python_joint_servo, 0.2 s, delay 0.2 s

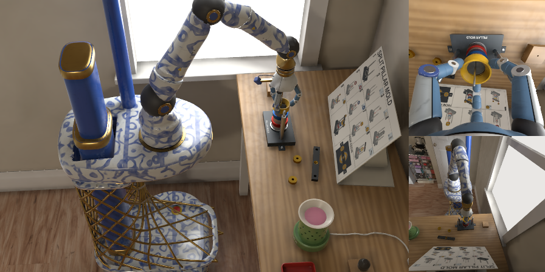R joints -24 26 -10 109 6 45 -50, 480 117 139, 1 -1 -100, 49 87 0, 52, tips 0 -35 146, 29 16 146, -30 17 146. Torso joints 523. Base. Camera 179 -1242 1537, 1 66 -75, 100 -4 -2
arm.servo_j([-0.424, 0.455, -0.181, 1.899, 0.098, 0.793, -0.866])
arm.gripper.move(0.052)
arm.move_thumb(0.000, -0.035, 0.146)
arm.move_index(0.029, 0.016, 0.146)
arm.move_middle(-0.030, 0.017, 0.146)
torso.move(0.523)
base.move(0.000, 0.000, 0.000)

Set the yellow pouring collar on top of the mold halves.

arm.servo_j([-0.423, 0.461, -0.178, 1.903, 0.099, 0.782, -0.866])
arm.gripper.move(0.039)
arm.move_thumb(0.000, -0.034, 0.146)
arm.move_index(0.027, 0.016, 0.146)
arm.move_middle(-0.029, 0.017, 0.146)
